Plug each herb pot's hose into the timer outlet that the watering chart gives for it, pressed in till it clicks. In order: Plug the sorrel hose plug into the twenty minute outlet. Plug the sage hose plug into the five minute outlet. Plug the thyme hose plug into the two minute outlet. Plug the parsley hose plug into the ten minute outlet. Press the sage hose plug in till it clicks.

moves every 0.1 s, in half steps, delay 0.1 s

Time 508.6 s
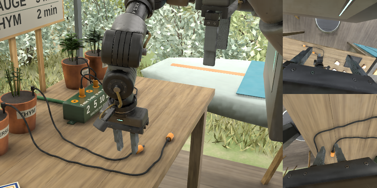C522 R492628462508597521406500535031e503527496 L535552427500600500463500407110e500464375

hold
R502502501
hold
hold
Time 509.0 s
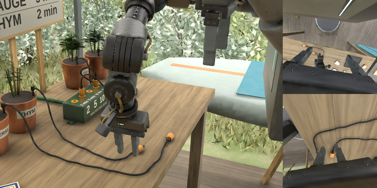C522 R492629462508597523406500533031e503528494 L535552427500600500462500407110e500464375

hold
R505498518503510499500
R512494538505520498500
R517494557507532494500e503486534
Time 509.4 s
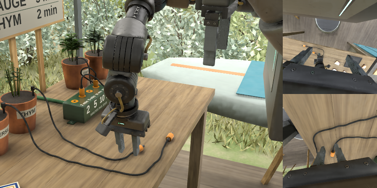C522 R493629464509597523407500537031e503528495 L535552427500600500462500407110e500464375

R519494563509540495500e504480532
R515498550509538495500
R512504529506528496500
R505506513503518497500
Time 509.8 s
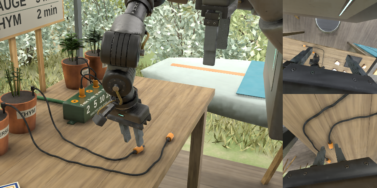C522 R496628475518595525419500558031e504526501 L535552427500600500462500407110e500464376

R503506503
hold
hold
hold
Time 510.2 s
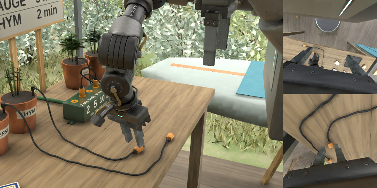C522 R496630476520595525422500562031e504527503 L535552427500600500462500407110e500464376

R503514503
R507528509
R510536511
R509534510
R506526507
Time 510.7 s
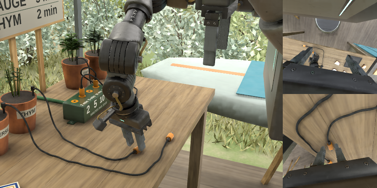C522 R497634477520595525422500562031e504531503 L535552427500600500463500407110e500464376

R505518504
R501508503
hold
R500500500
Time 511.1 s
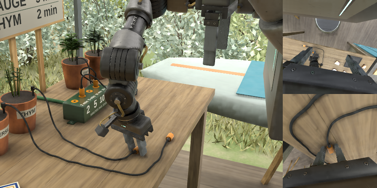C522 R498638478520595525422500562031e504534504 L535552427500600500463500407110e500464376

R500500500500502500469
hold
hold
hold
